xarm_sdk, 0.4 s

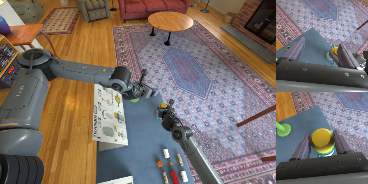R 624 144 135, 65 45 -61, 57 -82 0, 58. L 584 245 299, 77 -1 -64, -1 -100 0, 84. Head 38 54. Camera 218 46 819, 46 37 -81, 62 -78 0
right.set_servo_cartesian([623.7, 143.5, 135.0, 179.7, -52.2, 34.7])
right.set_gripper_position(521)
left.set_servo_cartesian([584.1, 244.9, 298.8, 179.6, -49.9, 0.0])
left.set_gripper_position(759)
head.move(38.4, 53.7)

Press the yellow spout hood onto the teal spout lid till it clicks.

right.set_servo_cartesian([622.8, 142.6, 122.5, 179.6, -51.8, 34.8])
right.set_gripper_position(435)
left.set_servo_cartesian([583.7, 244.8, 298.6, 179.6, -49.9, 0.0])
